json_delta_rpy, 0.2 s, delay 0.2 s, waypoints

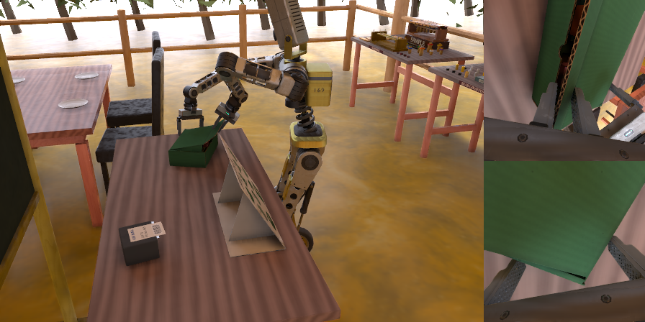R 562 -55 71, 5 15 -99, 82 55 13, 110. L 411 33 131, 56 -5 -82, 82 -7 57, 20. Base. Camera 160 1927 906, 6 -89 -45, -100 -6 -2

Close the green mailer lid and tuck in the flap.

{"right": {"position": {"x": -5.4, "y": 3.4, "z": -1.4}, "rotation": {"roll": -0.1, "pitch": 0.5, "yaw": 1.7}}, "left": {"position": {"x": 19.6, "y": -0.3, "z": -15.6}, "rotation": {"roll": 0.6, "pitch": 3.9, "yaw": 0.7}, "grip": 0.18}, "base": {"forward": -0.6, "left": 0.0, "turn_left": 0.0}}
